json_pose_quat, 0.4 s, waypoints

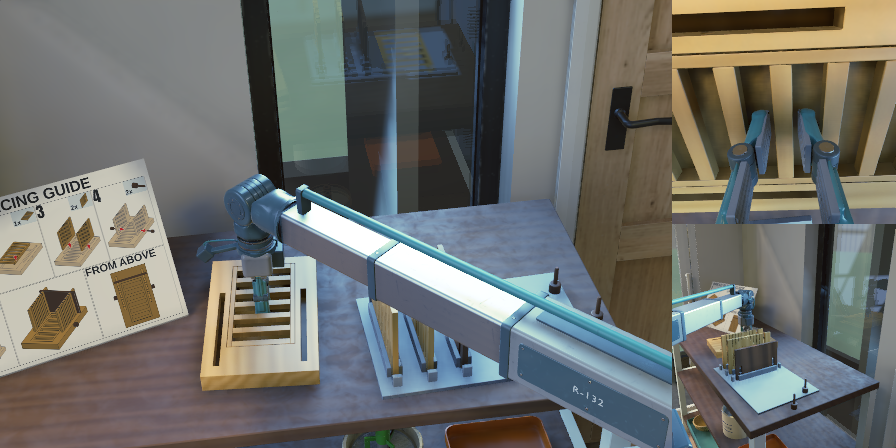R 610 -656 36, 0 0 -100, -8 -100 0, 22. Base. Camera 591 770 1208, -7 -81 -58, -99 12 -4
{"arm": {"position": [0.610, -0.656, 0.036], "rotation": [0.000, 0.999, -0.042, 0.001], "gripper": 0.022}, "base": [0.000, 0.000, 0.000]}

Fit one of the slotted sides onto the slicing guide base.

{"arm": {"position": [0.610, -0.656, 0.046], "rotation": [0.002, 0.999, -0.042, 0.001]}}
